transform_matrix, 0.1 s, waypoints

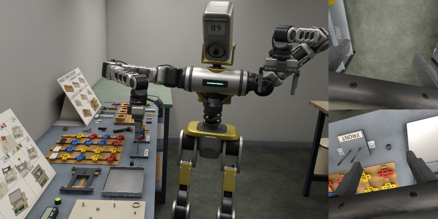R 394 -286 145, 0 0 -100, 97 22 0, 78. L 326 238 351, 0 0 -100, 0 100 0, 110. Base. Camera 1494 40 595, -94 -19 -29, -21 98 4
right matrix: -0.222 0.975 0.000 0.394 0.975 0.222 0.002 -0.286 0.002 0.001 -1.000 0.145; gripper: 0.078
left matrix: -1.000 0.000 0.000 0.326 0.000 1.000 0.000 0.238 0.000 0.000 -1.000 0.351; gripper: 0.110
base: 0.000 0.000 0.000

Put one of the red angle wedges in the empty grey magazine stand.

right matrix: -0.228 0.974 0.000 0.396 0.974 0.228 0.000 -0.314 0.000 0.000 -1.000 0.137; gripper: 0.060
base: 0.001 0.000 0.000
